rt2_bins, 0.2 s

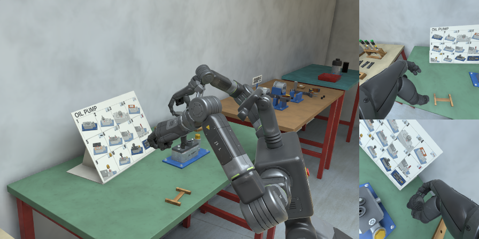R 563 -241 176, 0 0 -100, 100 5 0, 42, tips 15 18 124, 23 75 125, 5 74 125, -10 43 56, -22 42 51. L 457 331 260, 8 -49 -87, -99 -17 1, 70, tips 15 -4 125, 24 -89 126, 6 -89 126, -10 -40 66, -22 -39 60. Base. Camera 190 1350 714, 21 -92 -33, -97 -24 5

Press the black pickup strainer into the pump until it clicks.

0 108 157 131 127 127 145 183 128 128 128 128 128 128 128 128 128 128 128 128 128 128 128 128 128 128 128 128 128 68 128 128 128 128 128 128 128 128 128 128 128 128 128 128 128 128 128 128
